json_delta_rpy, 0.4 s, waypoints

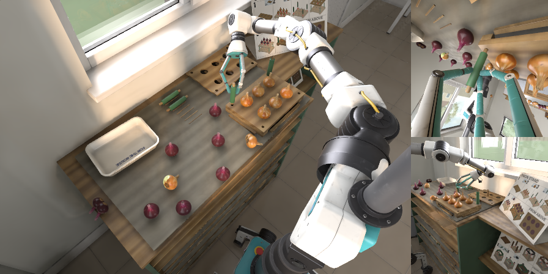R 483 -418 128, -42 73 -54, -88 -48 4, 13, tips 0 -24 200, 6 4 200, -6 5 201. Base. Camera 136 308 969, 32 -46 -83, -83 -56 -1

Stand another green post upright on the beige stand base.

{"arm": {"position": {"x": -1.7, "y": 0.9, "z": -10.2}, "rotation": {"roll": -0.1, "pitch": 0.4, "yaw": 0.0}, "grip": 0.00, "thumb": {"thumb_x": 0.0, "thumb_y": 15.0, "thumb_z": -4.0}, "index": {"index_x": -2.4, "index_y": -9.1, "index_z": -2.1}, "middle": {"middle_x": 4.1, "middle_y": -12.4, "middle_z": -3.4}}, "base": {"forward": 0.0, "left": -0.1, "turn_left": 0.0}}
